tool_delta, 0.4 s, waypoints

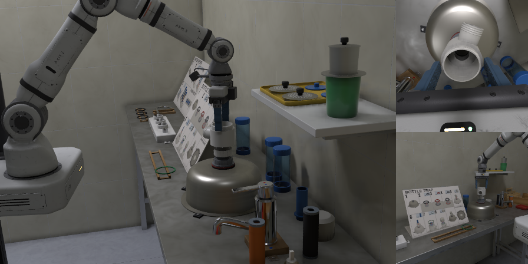R 56 401 1460, -1 100 0, 30 0 95, 75. Base. Camera 1450, -1 28 96, 100 5 0

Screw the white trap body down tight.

R500500500500500500479 B500500500
